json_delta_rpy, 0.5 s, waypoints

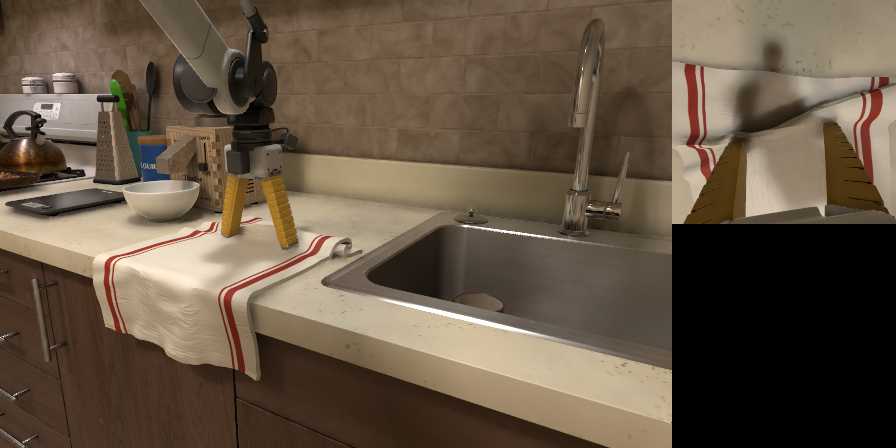R 383 620 914, 2 2 -100, 70 -71 0, 106. Camera 330 -176 1152, 22 94 -25, 97 -23 0

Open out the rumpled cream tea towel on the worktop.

{"arm": {"position": {"x": 48.9, "y": 50.4, "z": 0.2}, "rotation": {"roll": 5.2, "pitch": -5.1, "yaw": -0.2}}}
